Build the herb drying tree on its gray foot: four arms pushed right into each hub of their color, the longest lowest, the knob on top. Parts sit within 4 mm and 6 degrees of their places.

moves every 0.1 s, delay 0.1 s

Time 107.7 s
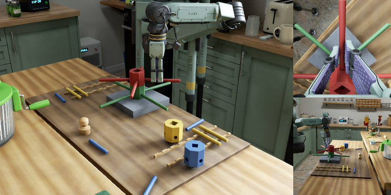C525 R514623557500600500489500401011e592575602

R495500500
R494500501
R495500501
R495500500
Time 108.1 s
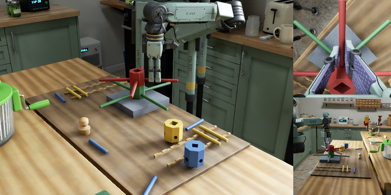C525 R512623557500600500489500401011e591574600

R496500500
hold
hold
hold
R500500500500500500512
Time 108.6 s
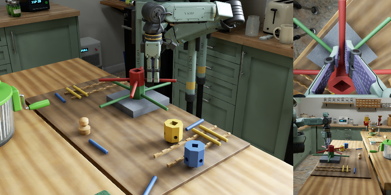C525 R511624557500600500489500401011e590573600

hold
hold
hold
hold
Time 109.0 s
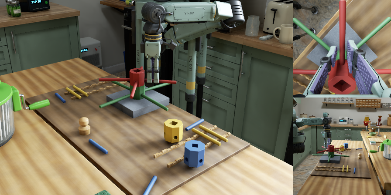C525 R511623557500600500489500401023e590573600

hold
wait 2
R500491499e499500498
R501483496500501500505e499504493
R504484482500505500500e497508486
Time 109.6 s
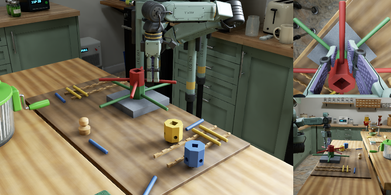C525 R511621557500600500489500401023e590573599

R507492466500512500522
R510500451501521500500
R513503442500529500532
R514505438500535500500e487515470
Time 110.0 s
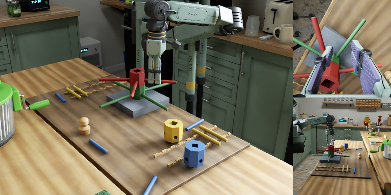C525 R514618541500600501467501406043e588578591

R514506438499539500527e484506474
R514507437498541500500e482507473
R514508436498541500500e479504473
R513509437498538500500e476501473
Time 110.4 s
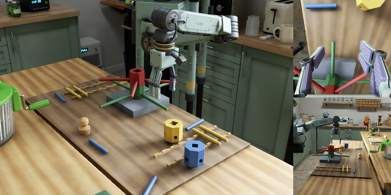C525 R520621512499600502418500443074e579583576

R513509439498534499500e474503473
R512510448498527499500
R510512458498519500500
R506513474498510500500
